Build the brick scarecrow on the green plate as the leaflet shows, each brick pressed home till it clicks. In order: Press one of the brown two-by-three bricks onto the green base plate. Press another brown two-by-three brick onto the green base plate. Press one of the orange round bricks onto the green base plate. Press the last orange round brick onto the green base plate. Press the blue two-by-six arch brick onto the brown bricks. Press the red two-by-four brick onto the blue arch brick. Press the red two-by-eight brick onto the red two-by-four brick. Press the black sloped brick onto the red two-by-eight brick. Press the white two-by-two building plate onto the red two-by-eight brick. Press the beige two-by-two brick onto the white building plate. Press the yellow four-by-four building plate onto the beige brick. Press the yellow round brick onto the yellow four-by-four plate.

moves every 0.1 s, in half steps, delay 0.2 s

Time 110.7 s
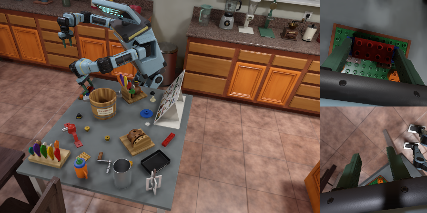C539 R316731725500600500569500572044e341690797 L374785647545589489476500403076e415711621

hold
L500480500
L503456496500500500472
L510436477504506503500e519456467
L522426455509514504500
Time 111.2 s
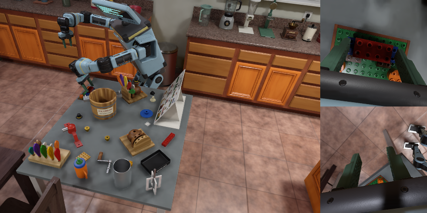C539 R316731725500600500569500572044e341690797 L374782648545589489476500403076e415711621

L531426439512518505500
L537430429510518506500
L541436422509518504500
L541438420509518504500e571464447
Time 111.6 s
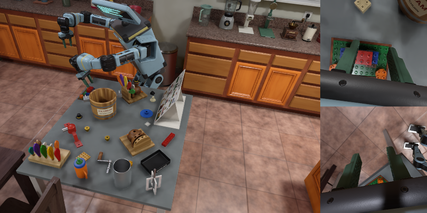C539 R316731725500600500569500572044e341690797 L379767637540591490466505406048e422701610

L541440418509518504500e575462454
L541442418510518506500
L541440418508518507500
L543446419507518505500e569464473
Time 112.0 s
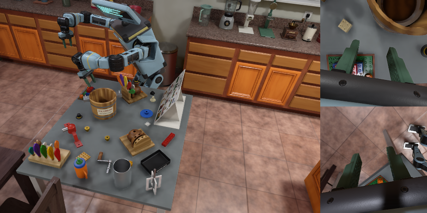C539 R316731725500600500569500572044e341690797 L388753619535593492453510412048e438693598

L541440420507518505500e572458478
L541440420507518505500e568476483
L541440420507518505500e562486485
L541442420507518505500e561478491
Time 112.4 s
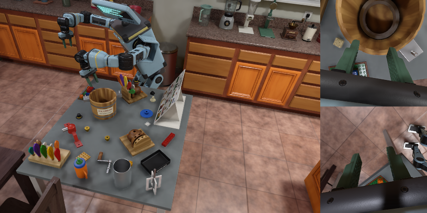C539 R316731725501600500569499572044e341690797 L397740601529595493441512421048e455686592

L541442420507518505500e556474495
L540442421505520506500e548478497
L540444421505520506500
L538444426505518506500
